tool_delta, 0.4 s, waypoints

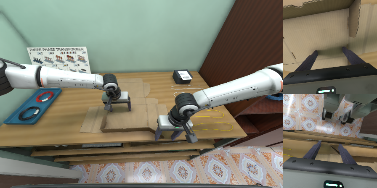R 119 505 166, -10 99 -8, -99 -11 -4, 76. L -135 514 344, -1 99 15, -100 0 -4, 109. Base. Head 0 47. Camera 530, 0 73 68, 100 0 0

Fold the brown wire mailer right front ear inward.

R428495482501480501500 L504501512500501500501 B500500500 E500499
